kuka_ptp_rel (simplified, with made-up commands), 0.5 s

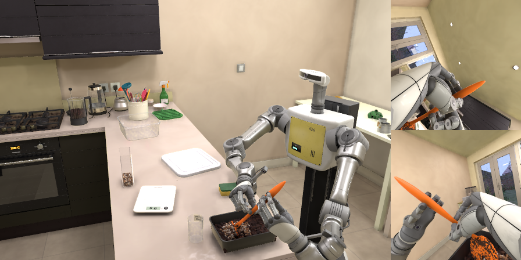R joints 77 8 -68 61 -3 -23 126, 775 302 141, 22 84 -50, 89 3 45, 0, tips 18 39 122, 19 62 124, 7 48 69, -11 46 60. L joints 48 25 38 57 121 -82 11, 740 344 213, -24 -87 44, -88 0 -48, 14, tips 15 -31 133, 25 -61 135, 5 -61 136, -11 -61 132. Torso joints 642. Base. Camera 1443 986 791, -51 -79 -34, -84 55 -2

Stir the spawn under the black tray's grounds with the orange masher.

L: GRIP(26.6)
L: SET_thumb({thumb_x -0.7, thumb_y 1.3, thumb_z 0.8})
L: SET_index({index_x 0.0, index_y -10.4, index_z 0.0})
L: SET_middle({middle_x 0.9, middle_y -9.1, middle_z 0.0})
L: SET_ring({ring_x 0.0, ring_y -10.6, ring_z -0.2})
